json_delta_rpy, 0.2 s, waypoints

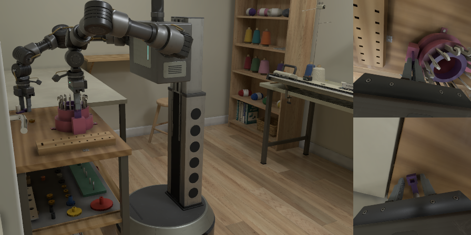R 648 -363 15, 0 1 -100, -51 86 0, 42. L 478 98 122, 0 0 -100, -2 -100 0, 5. Base. Camera 807 1631 531, -45 -85 -29, -88 47 2

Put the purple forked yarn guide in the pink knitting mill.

{"right": {"position": {"x": -0.2, "y": -0.1, "z": -0.1}, "rotation": {"roll": -0.2, "pitch": -0.2, "yaw": 0.0}}, "left": {"position": {"x": 0.0, "y": -0.1, "z": -0.1}, "rotation": {"roll": -0.1, "pitch": -0.1, "yaw": 0.0}, "grip": 0.00}, "base": {"forward": 0.2, "left": 0.0, "turn_left": 0.0}}
